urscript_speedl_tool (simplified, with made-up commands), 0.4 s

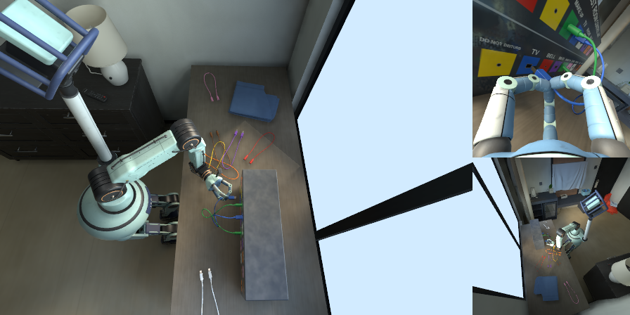R 12 1132 333, 66 -4 -75, -75 -2 -66, 1, tips 0 -9 129, 8 1 134, -9 1 134. Base. Camera 1208, 4 89 45, 100 -5 0

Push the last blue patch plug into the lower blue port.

speedl(in_tool([-0.017, -0.003, 0.002, 0.00, 0.00, 0.00]), a=5)
rq_move(255)
set_thumb([0.000, 0.003, -0.001])
set_index([0.000, 0.000, 0.000])
set_middle([0.003, -0.001, 0.001])
set_base([0.000, 0.000, 0.000])
